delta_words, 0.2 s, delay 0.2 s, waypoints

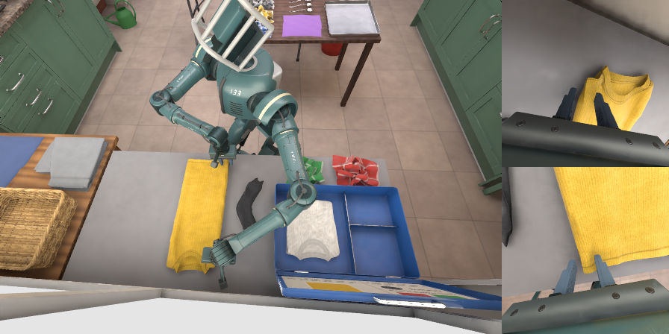R -157 912 497, 1 100 -1, -100 1 6, 34. L -176 904 83, -29 96 1, -96 -29 5, 34. Base. Camera 1725, -4 89 46, 100 5 0

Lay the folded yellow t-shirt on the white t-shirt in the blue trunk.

R left 3 up 30 tipleft 1 L right 7 up 30 away 4 tipright 3 B500500500
